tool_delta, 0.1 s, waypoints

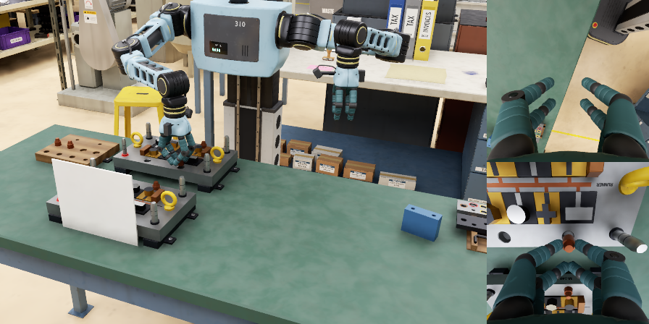R -181 630 1295, 0 100 -1, 93 0 -37, 14, tips 19 -13 131, 19 17 131, -19 6 128, -19 -5 128. L 285 498 1336, 1 100 0, 7 0 100, 38, tips 19 27 131, 19 -27 131, -19 -27 131, -19 28 131. Base. Camera 717, 1 44 90, 100 -1 0

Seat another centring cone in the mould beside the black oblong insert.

R502499504499500500486t500514494i500478491m500489494r500511494 L500500500500500500501i500500500m500500500r500501500 B499499500
